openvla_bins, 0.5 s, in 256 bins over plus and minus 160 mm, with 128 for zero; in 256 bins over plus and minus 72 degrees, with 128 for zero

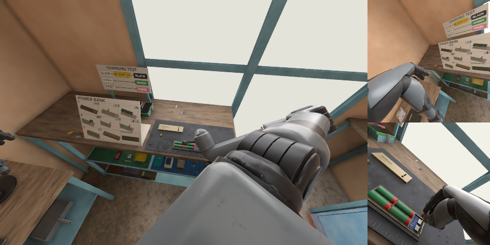R 90 115 759, 3 61 79, 12 -79 60, 1, tips 16 37 123, 24 55 125, 6 53 124, -13 42 60. L -467 79 316, 0 66 75, 70 54 -47, 96, tips 17 13 122, 29 -106 123, 6 -107 125, -18 -107 121. Base. Head -44 49. Camera 1579, 0 -66 -75

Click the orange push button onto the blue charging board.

121 152 133 132 149 154 0 128 128 128 127 127 127 128 128 128 128 128 127 128 128 128 128 128 128 255 128 128 128 128 128 128 128 128 128 128 128 128 128 128 128 128 128
